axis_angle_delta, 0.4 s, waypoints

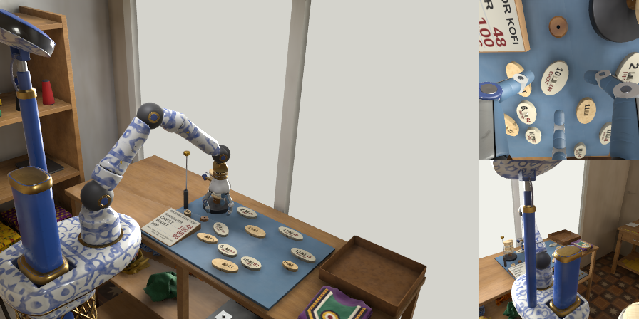R 516 -174 959, 0 0 -100, 85 -52 0, 80, tips 0 -48 147, 42 24 147, -41 24 146. Base. Camera -706 -1250 1960, 70 57 -43, 64 -77 4

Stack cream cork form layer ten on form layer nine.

position: -0.6 -2.7 -5.6; rotation: -0.07 0.01 1.00 4.7; gripper: 8.1; thumb: 0.0 0.0 0.0; index: 0.1 0.0 0.0; middle: 0.0 0.0 0.0
base: 0.0 0.0 0.0
